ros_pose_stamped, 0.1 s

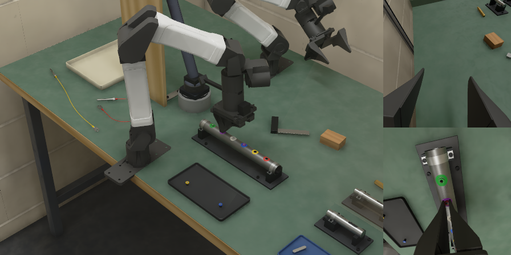R 200 -107 68, 8 -1 -100, 8 100 0, 8. L 284 332 134, 83 -23 -51, -41 -87 -27, 75. Camera 1075 -1189 1138, -54 58 -61, 74 67 -1
right_pose: {position: {x: 0.1996, y: -0.1072, z: 0.0681}, orientation: {x: 0.041, y: 0.998, z: -0.003, w: 0.039}}
right_gripper: {position: 0.0075}
left_pose: {position: {x: 0.2838, y: 0.3322, z: 0.1336}, orientation: {x: -0.831, y: 0.251, z: -0.497, w: 0.010}}
left_gripper: {position: 0.0750}

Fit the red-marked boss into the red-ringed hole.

right_pose: {position: {x: 0.1995, y: -0.1073, z: 0.0697}, orientation: {x: 0.041, y: 0.998, z: -0.003, w: 0.039}}
right_gripper: {position: 0.0000}
left_pose: {position: {x: 0.2838, y: 0.3323, z: 0.1337}, orientation: {x: -0.831, y: 0.250, z: -0.497, w: 0.011}}
